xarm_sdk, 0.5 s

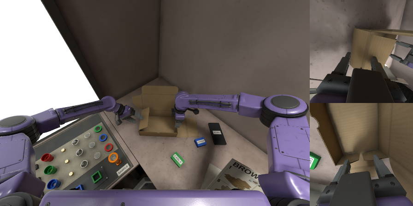R 493 -139 82, 1 0 -100, 100 -3 1, 72. L 503 114 78, -3 -67 -74, -3 -74 67, 64. Base. Head 0 52. Camera 122 1 736, 62 0 -79, 0 -100 0
right.set_servo_cartesian([493.1, -139.1, 82.0, 179.4, 0.1, 88.6])
right.set_gripper_position(647)
left.set_servo_cartesian([503.1, 113.9, 77.8, 137.8, -0.1, -2.6])
left.set_gripper_position(577)
base.move(0.0, 0.0, 0.0)
head.move(0.1, 52.0)

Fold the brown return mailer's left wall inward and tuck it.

right.set_servo_cartesian([494.3, -140.5, 73.5, 180.0, 0.1, 88.6])
right.set_gripper_position(652)
left.set_servo_cartesian([493.2, 82.8, 44.8, 160.9, 6.6, -4.9])
left.set_gripper_position(549)
